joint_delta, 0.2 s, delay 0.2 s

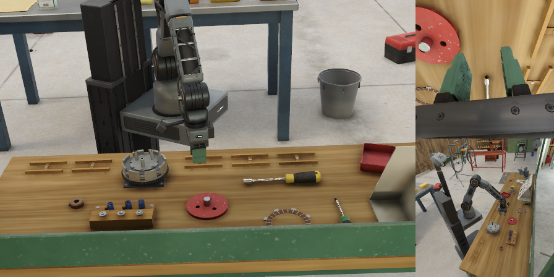R joints 49 21 115 0 43 -85, 326 -305 910, 0 -1 -100, -60 80 0, 39. Torso joints 474. Base. Camera 1025 -1490 1740, -43 76 -49, 88 47 -4

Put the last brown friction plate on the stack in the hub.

R420619306507575529500 B500500500
